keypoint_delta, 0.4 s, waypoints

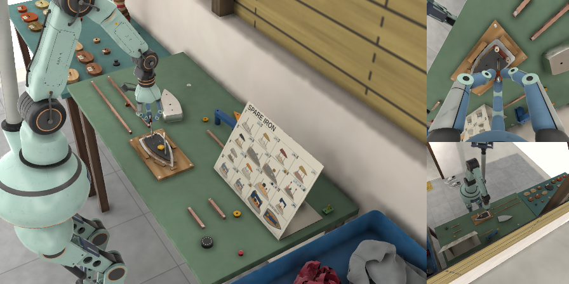R -237 1115 1514, 0 100 0, 71 0 71, 11, tips 0 -12 146, 12 7 146, -12 7 146. Base. Camera 1246, 0 63 78, 100 0 0

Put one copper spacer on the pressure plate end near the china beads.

R500553500507500508492500493t500504498i494497497m506497497 B500500500
